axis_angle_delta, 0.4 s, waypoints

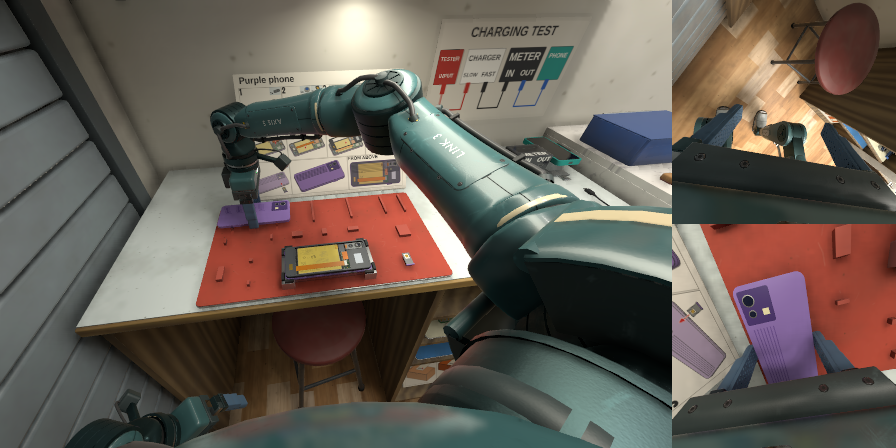R 609 -194 886, 0 1 -100, -88 47 1, 77. L 325 54 689, 10 -38 -92, 4 -92 38, 110. Base. Head -37 42. Camera 97 -50 1289, 60 -45 -67, -60 -80 0

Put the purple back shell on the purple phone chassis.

right position: -0.1 0.0 0.9; rotation: -0.12 0.99 -0.04 0.8; gripper: 7.3
left position: 0.1 0.0 0.0; rotation: -0.06 0.87 0.49 0.5
base: 0.0 0.0 0.0
head: 0.1 0.0
